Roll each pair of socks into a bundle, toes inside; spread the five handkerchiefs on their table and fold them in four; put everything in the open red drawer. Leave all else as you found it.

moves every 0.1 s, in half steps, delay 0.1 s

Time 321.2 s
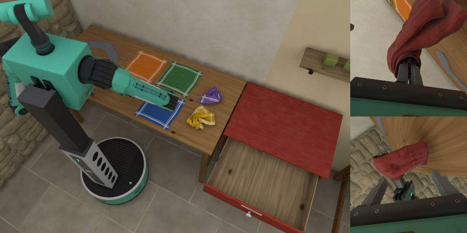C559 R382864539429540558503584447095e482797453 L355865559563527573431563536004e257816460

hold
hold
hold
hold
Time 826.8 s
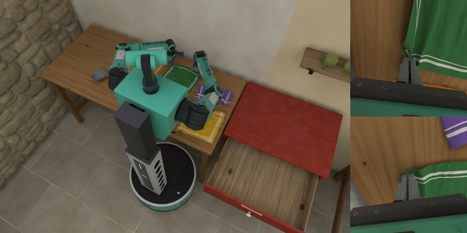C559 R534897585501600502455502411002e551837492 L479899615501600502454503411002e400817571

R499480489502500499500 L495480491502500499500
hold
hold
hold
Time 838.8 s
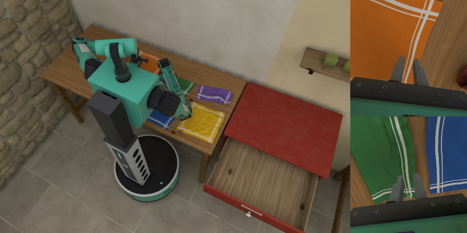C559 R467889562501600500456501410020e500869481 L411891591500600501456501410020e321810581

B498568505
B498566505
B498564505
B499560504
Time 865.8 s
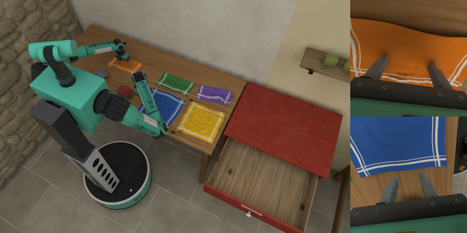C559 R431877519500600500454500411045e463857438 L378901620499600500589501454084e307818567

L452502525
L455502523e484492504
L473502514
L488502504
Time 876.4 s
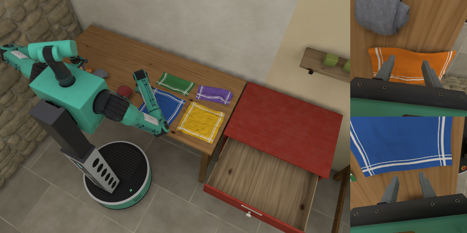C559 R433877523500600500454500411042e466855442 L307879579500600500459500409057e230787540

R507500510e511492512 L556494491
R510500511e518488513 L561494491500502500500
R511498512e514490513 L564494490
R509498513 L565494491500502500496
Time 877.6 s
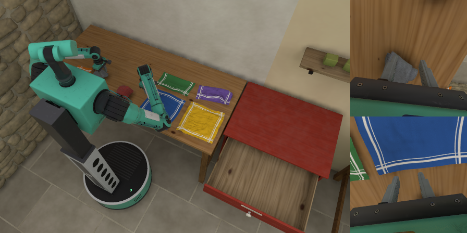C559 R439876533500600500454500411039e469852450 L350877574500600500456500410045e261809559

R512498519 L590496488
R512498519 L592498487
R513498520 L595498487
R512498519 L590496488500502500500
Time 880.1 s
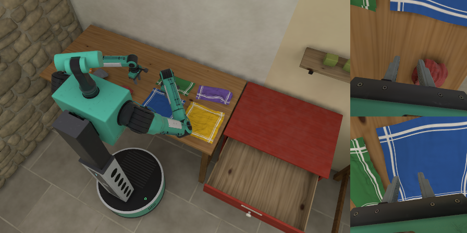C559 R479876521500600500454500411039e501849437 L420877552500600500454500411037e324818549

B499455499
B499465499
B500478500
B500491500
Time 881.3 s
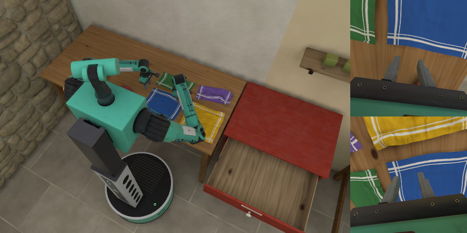C559 R496876512500600500453500412039e521849426 L437877542500600500454500411037e345818538

R502514508 L508516507
R507530519 L517532516
R509536522 L523540518
R509536522 L521538519
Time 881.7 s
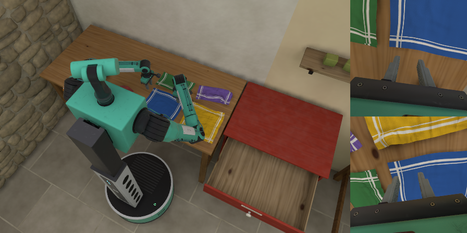C559 R497881515500600500453500412039e520850427 L440882545500600500454500411037e347819538

R506536521500498500500 L520538517
R506534521 L520538517500498500500
R508534520 L520538517
R507532519502500499500 L517534516
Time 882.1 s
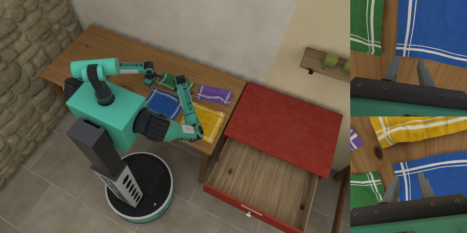C559 R499889520500600499454499411039e518849430 L444891549499600500454499411037e353822536

R504520512 L512520510
hold
L499498498
hold
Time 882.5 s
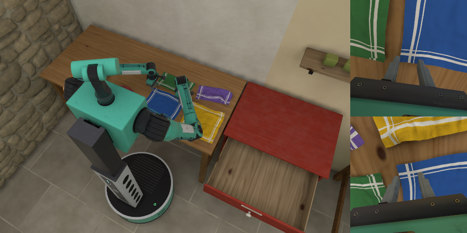C559 R500893522500600500454500411039e517850431 L446895551499600500454499411037e356824536

L499500498
R502506499 L499506498
R503516496 L500514496
R502520495 L500520496
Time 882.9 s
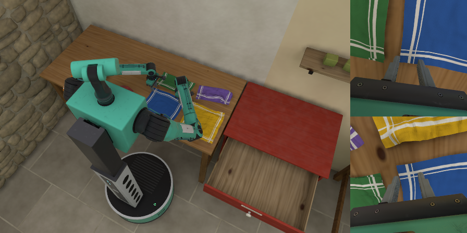C559 R500893522500600500454500411039e517850431 L446896551499600500454500411037e356824535

R503520496 L499520494
R503520496 L501518493
R503518496 L502518495
R501510497e505496502 L500510496
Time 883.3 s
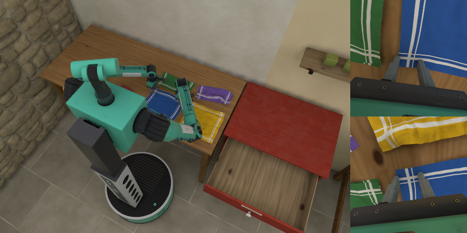C559 R501899522500600500454500411039e516851430 L446901550499600500454500411037e357826534

Re506496504
L497502499
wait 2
R501502497 L497504499
R501504497500500500493 L497504499500500500495
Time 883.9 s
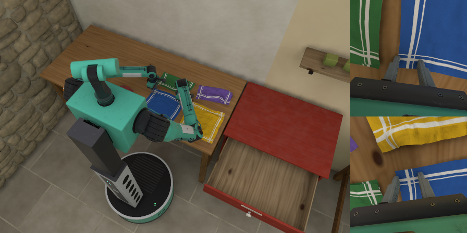C559 R501899522500600500454500411038e517850430 L446901550500600500454500411037e357827534

R500504496 L496504497
R499504494500500500495 L495504496500500500495
R496504493 L496504493
R495504491498500501495 L496504493500500500495
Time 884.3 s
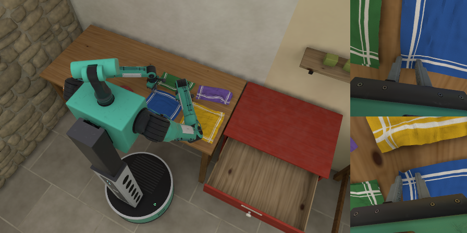C559 R501899522500600501454501411027e517850429 L446901550500600500454500411028e357827534

R497504490 L495504494
R498504492500500500495 L495504494500500500494
R498504492 L495504494
R497504490500500500495 L495506494500500500495
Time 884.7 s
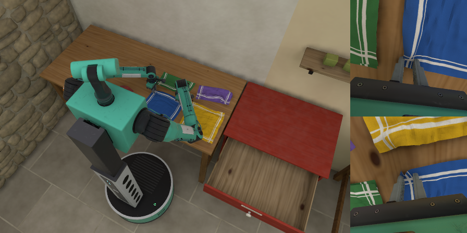C559 R500899521500600500454500411018e517851429 L446901549500600500454500411018e356827534

R497504490 L494506492
R498504492498500501495 L494506492500500500495
R498504492 L494506492
R498504492499500498494 L495506494501498502497
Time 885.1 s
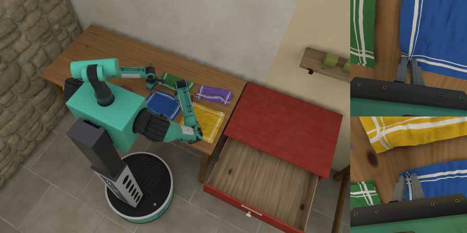C559 R499899520500600501454500411012e517851428 L445901548501600500454500411008e355827533

R497504490 L494506492
R497504490498500501495 L494506492498500501500
R498504492498500501495 L494506492
R500504491 L495506494
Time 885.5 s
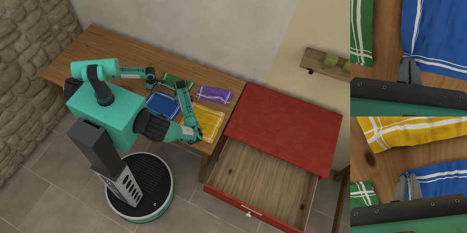C559 R499899519500600500455500411008e517851427 L445901547500600500454500411002e354827533

L495506494
hold
hold
hold
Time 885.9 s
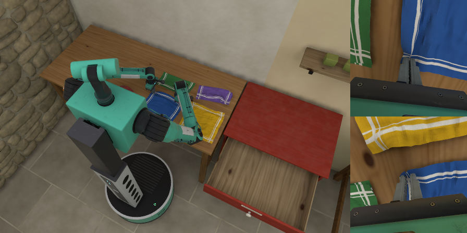C559 R499899518500600500455500411008e517852426 L444901546500600500454500411002e354827533

R498492492502500499500 L494492492502500499500
R495478487504500498500 L492480488504500500500
R495468487505500497500 L492470488506500499500
R496468488 L492468488
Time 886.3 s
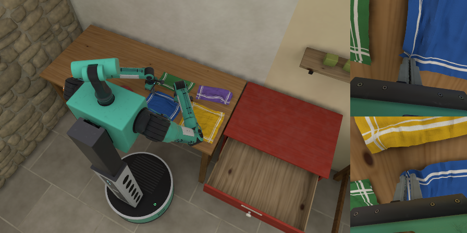C559 R498897517501600502455502411008e518852425 L444899545501600502454502411002e352827533

R496482493501500497500 L495480494502500499500
hold
hold
R501498497 L499500498
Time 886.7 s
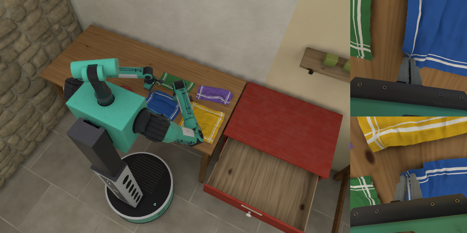C559 R497894516502600503455504411008e518852424 L443895544502600503454504411002e350826534

hold
R498492492504500498500 L496492493504500498500
R492476484509500495500 L490476485509500495500
R487464475512500494500 L485462474512500494500e471486504
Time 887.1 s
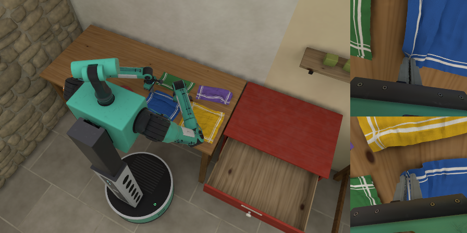C559 R497892515503600505455506411008e518852423 L443894543503600505454506411002e350826534

R485460472514500493500 L483460471516500492500
R485464470516502492500 L483466471516500492500
R484474468516502492500e510504468 L483474471514500493500
R484478468514500493500 L483478471516498492500
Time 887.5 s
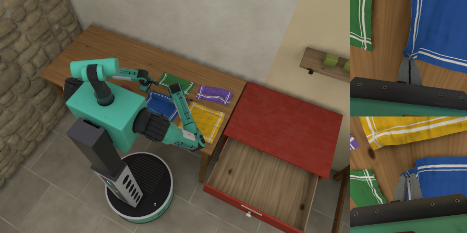C559 R494884509508598517455519413008e520853415 L439887537509598516455519413002e343824534

R484482468516500492500 L480482470519498493500
R481484467518500491500 L480484465519500493500
R480488465517500489500 L479488464518500491500
R479490464518500491500 L481490463518500491500
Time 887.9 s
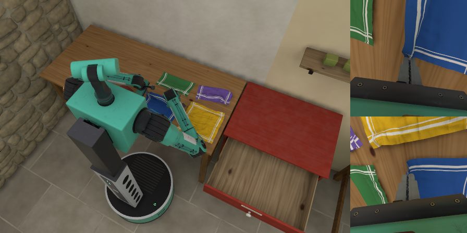C559 R490881502515594529457533416002e521854407 L435883530515594529457533416002e337825532

R481492463518500491500 L482492464518500491500
R481496463518500491500e503500453 L479494464518500491500
R478500462518500491500e502498452 L478500462518500491500
R477506460520500490500e498500447 L478508462518500491500
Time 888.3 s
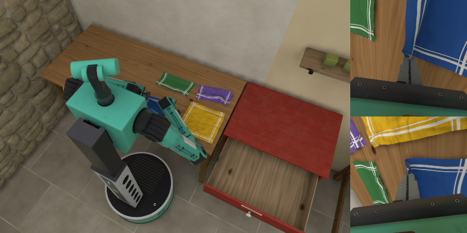C559 R486880494521588542459547421002e521855396 L431882523521588542460547421002e332827528

R477514460520500490500e494500445 L478514462518500491500
R480518461518500491500e486502442 L478518462520498490500
R479520464518500491500e471506434 L479520464520498490500
R480522465516500492500e465508435 L480520465516500492500
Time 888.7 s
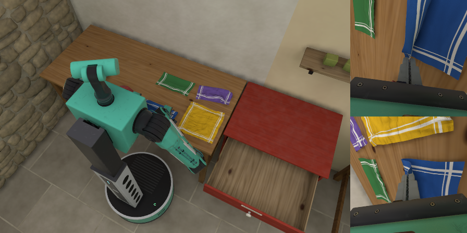C559 R481883486527580554463560429002e520855384 L426885514527580554464560429002e327832523

R480522465512500494500e469504444 L481522467511500495500
R484524468509500495500e466504448 L484526468507500496500
R485526472507500496500e458504445 L485526472507500496500
R484528472505500497500e452504446 L485528474507500496500
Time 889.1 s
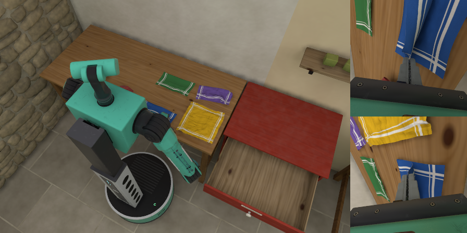C559 R477888479531574560466568435002e513856370 L422891507531574560466567434002e324836517

R485530474505500497500e458500452 L485530474505500497500
R489526479505500497500 L489526479505500497500
L495514489
R498502496
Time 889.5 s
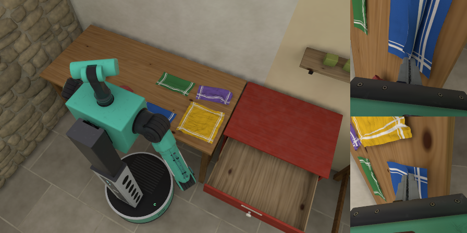C559 R474894474532571563467570437002e505856360 L420896503532571563468571437002e323839513

hold
R499500498
hold
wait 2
R501500497
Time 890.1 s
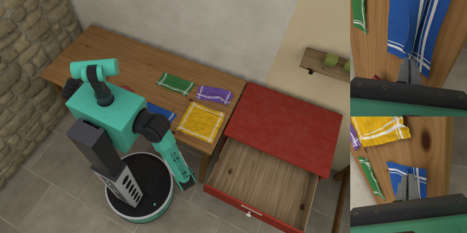C559 R474894474532571563468571437002e504856360 L420897502532571563468571437002e323839512

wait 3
R500500500 L498500496
R500502500 L497502495
R499504498e488502495 L497504495
R499504498502500499508e482502491 L497504495500500500509
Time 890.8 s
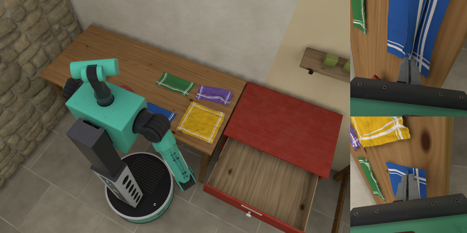C559 R474895474532571563468570437002e504856360 L420897502533571563468571437002e323840512

R501498502e489502497 L497498499
R503492505500500500511 L502492504500500500510
R504490507 L505490509
R504490507500500500510 L504490507500500500511
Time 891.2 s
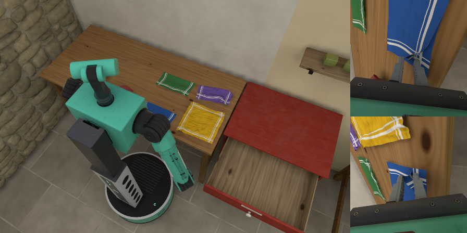C559 R475895475532571563468571437021e502857359 L419897502532571563468571437021e322839512

R504490507 L503490505
R503490505500500500511 L503490505500500500510
R503490505 L504490507
R504490507 L504490507
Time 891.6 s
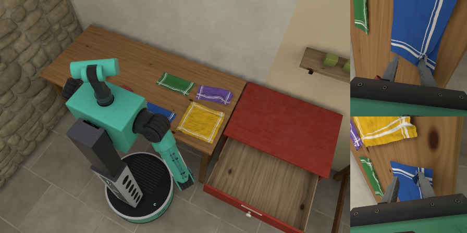C559 R475893476532571563468571437042e502857360 L420895504532571563468571437042e323839513

hold
hold
hold
R500502496488500506500 L499502498488500506500
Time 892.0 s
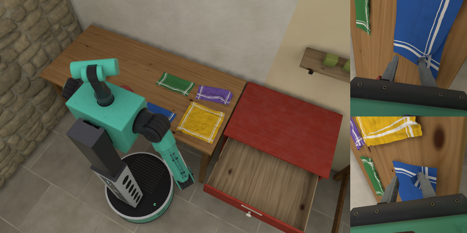C559 R476892478532571563468571437042e502858361 L421894505532571563468571437042e323838514

R500504496475500513500 L500504496473500514500e508486520
R498506496470500515500 L499506494468500516500
R497506495468500516503e505512545 L499504494470500515503
R496504493468500516500 L496504493470500515500
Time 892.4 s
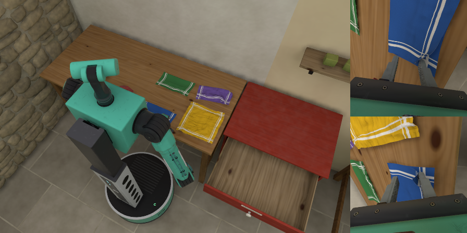C559 R476893477527582551463558427042e503859366 L421895505526582551463557427042e324836517

R496502493468500516500 L496504493468502516500
R496506493470500515500 L496506493468502516500
R496510493470500515500 L496508493470500515500
R496510493470500515500e498508544 L498510492472500515500
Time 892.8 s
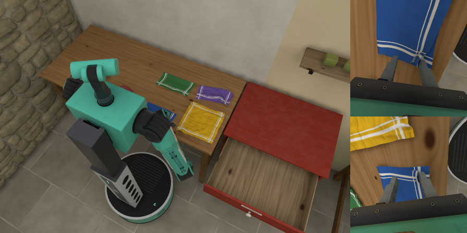C559 R475894476516594530457534416045e502862375 L420896504516594530457533416045e326833521

R496508493470500515500 L498510492472500515500
R499508494472500515500 L495510491471500517500
R496508493473500514500 L495506491472500515500
R493504486482500509500 L494502485482500509500
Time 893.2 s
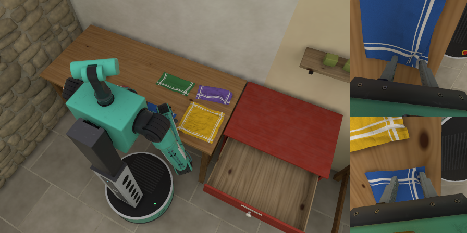C559 R475897475504600508455509411045e501864384 L419899503504600508455509411045e329832523

R489500479 L492500480e502498504
R489500474 L487500475
R490500476 L488500477
R489500479 L488502477
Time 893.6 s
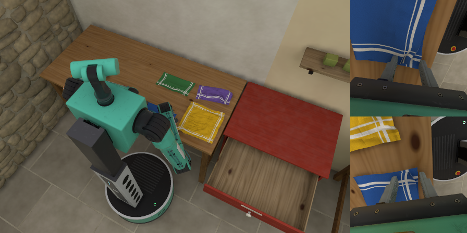C559 R473897472500600500454500411045e499864384 L418899500500600500455500411045e329831524

R489500479 L489500479
R489500479 L489500479
R489502479 L489502479
R492506484e505496488 L492506484
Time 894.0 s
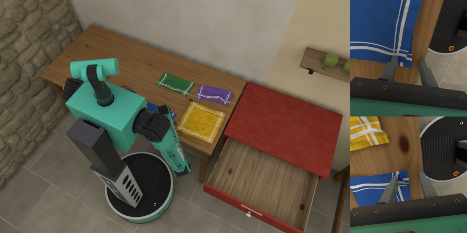C559 R471898467500600500454500411045e498864380 L416900495500600500455500411045e328832522

R497508490 L495508491
R500506496
hold
hold
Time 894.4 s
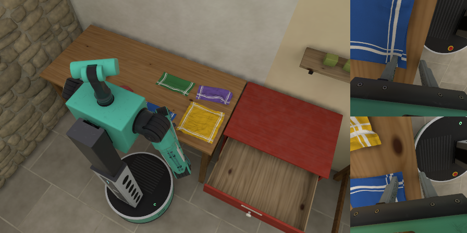C559 R470899465500600500454500411045e499863378 L414901492500600500455500411045e327833521

R499496498 L501498497
R499480498 L501480497
R502460499 L499462498
R502452499 L497454499
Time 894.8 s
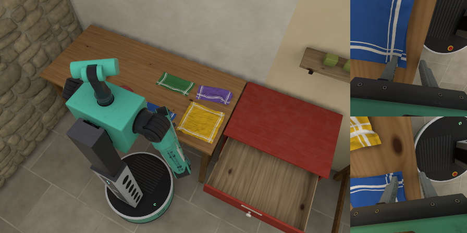C559 R469899465500600500454500411045e499863378 L414901492500600500455500411045e327833522

R499456498 L499456498
R499472498 L499472498
hold
hold
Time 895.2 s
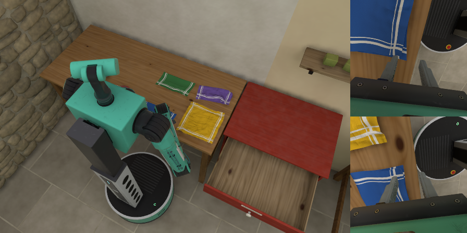C559 R469889465500600500454500411045e498864381 L414891492500600500455500411045e327831524

hold
L501498497
hold
L504498498
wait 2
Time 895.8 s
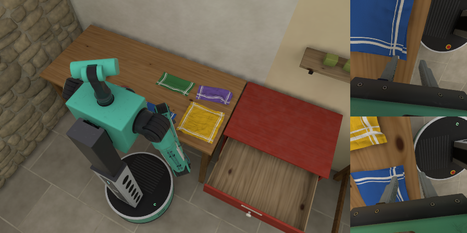C559 R470889465500600500454500411045e498864381 L414891492500600500455500411045e328831524

hold
R502494504500488500503 L497490515500492500503
R504492512500476500505 L492480533500482500505
R506492515500474500500 L493478539500478500500
R503492514500474500503e530494527 L495478539500476500504
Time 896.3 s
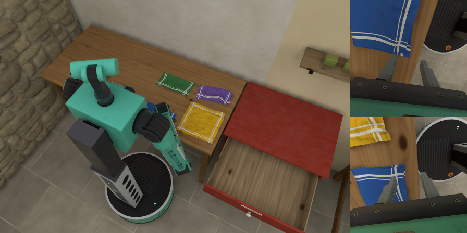C559 R470888465500600500460500408050e500864383 L414890495500600500459500409050e326829524

R500492513500472500500 L496478540500476500500
R500494513500472500504 L499480541500478500503
R498496514500472500500 L501484542500478500500
R497496517501472502503 L506486542500478500503
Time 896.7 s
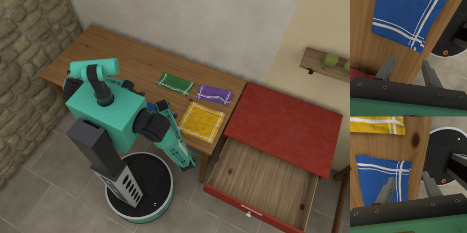C559 R470887470501600500482500402057e506862389 L413885505500600500478500403057e323826525

R497496517501474502500 L512490541502478499500
R497498515500472500503 L516494539502476499503
R497500515500470500500 L518496540500474500500
R495500516500468500503 L521498541500470500503
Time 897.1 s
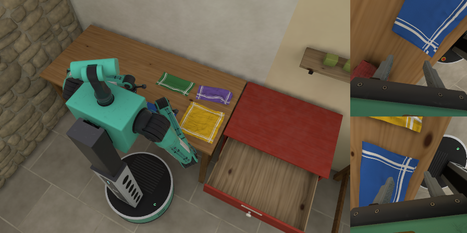C559 R470887473500600500501500400063e509861394 L415883514500600500492500400063e323825527

R492500515500466500500 L523498540500468500500
R489500519501464502503 L524498542500470500503
R488502520501464502500e518488536 L523498545500470500500
R483504520500466500503e516490537 L524498546500468500503
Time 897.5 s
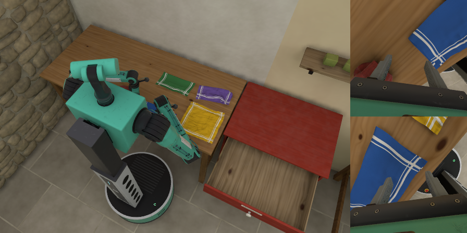C559 R468887478500600500529500404069e513859401 L420883524500600500518500402069e327826527

R481504521500466500500 L526498547502468499500
R481506523500466500503 L527496549502470499503e531500511
R479506524501464502500 L528498551500470500500
R476506523501464502503 L529498553500468500503
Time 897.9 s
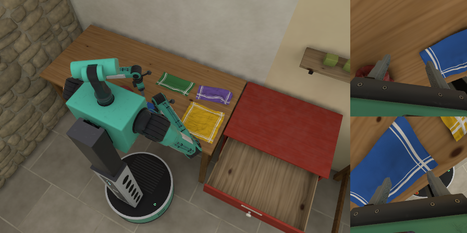C559 R465888482500600500551500414075e515857409 L425883534500600500539500408075e333827529

R476508523500466500500 L529498553500468500500
R474510524500466500503 L527498553500470500503
R471510526501466502500 L531498556502470499500
R471510526503464501503 L532498558502468499503
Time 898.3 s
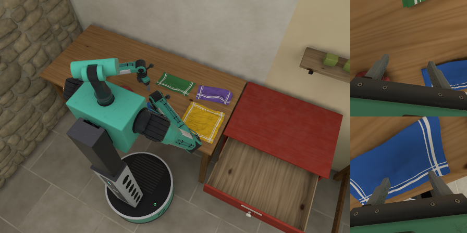C559 R460890488500600499572499430081e514856417 L431883546500600499559499420081e341828531

R469512527502464499500 L533496560500468500500
R470512524500468500500 L530496554500472500500
R482506514500482500500 L517498534502482499500
R495500503501494502500 L505498509
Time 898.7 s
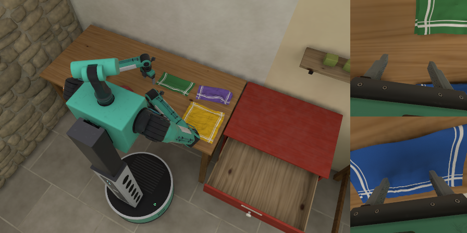C559 R452893495500600500589500455084e512854426 L439883561500600499578499438084e350828532

hold
R500498496500500500500 L500496496
hold
R500502500
